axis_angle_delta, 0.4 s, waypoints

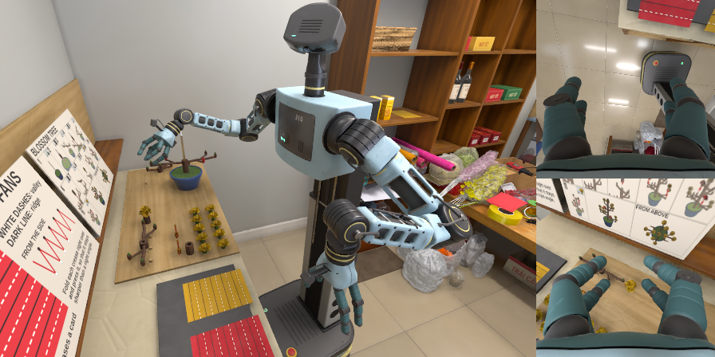R 522 -401 308, 77 29 -57, 36 -93 0, 48, tips 19 -32 132, 19 31 131, -19 31 130, -19 -31 131. L 260 397 215, 0 0 -100, 0 -100 0, 112, tips 19 66 131, 19 -66 131, -19 -66 131, -19 66 131. Base. Camera 600 696 751, -43 -77 -47, -88 48 2

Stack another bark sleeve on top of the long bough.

right position: -2.5 14.0 -8.3; rotation: 0.02 -0.06 -1.00 4.5; gripper: 4.7; thumb: 0.0 0.1 0.0; index: 0.0 -0.1 0.0; middle: 0.0 0.0 0.0; ring: 0.0 0.0 0.0
left position: 0.0 0.0 0.0; rotation: -0.82 -0.57 0.08 0.1
base: 0.0 0.0 0.0
